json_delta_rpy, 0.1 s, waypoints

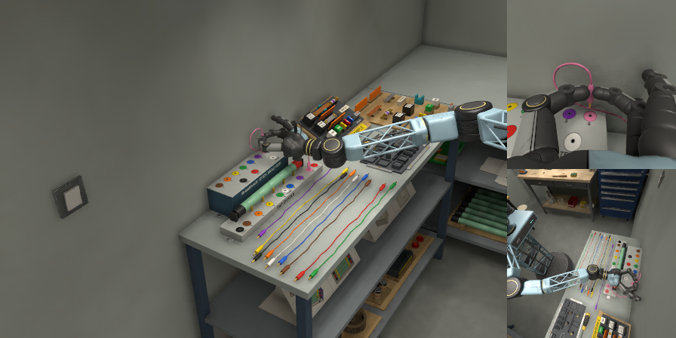R 1058 -162 153, 100 -2 -1, -2 -100 1, 3, tips 0 -15 158, 30 95 176, 0 12 161, -30 96 175. Base. Camera 141 1331 1099, 46 -71 -52, -86 -51 -7

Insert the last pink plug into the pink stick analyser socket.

{"arm": {"position": {"x": 0.4, "y": 0.5, "z": 0.7}, "rotation": {"roll": 0.0, "pitch": 0.1, "yaw": 0.0}, "grip": 0.00, "thumb": {"thumb_x": 0.0, "thumb_y": 17.8, "thumb_z": -12.1}, "index": {"index_x": 0.0, "index_y": 0.4, "index_z": -0.3}, "middle": {"middle_x": 0.0, "middle_y": -28.1, "middle_z": -21.1}, "ring": {"ring_x": 0.0, "ring_y": 0.3, "ring_z": -0.1}}, "base": {"forward": -0.1, "left": 0.0, "turn_left": 0.0}}
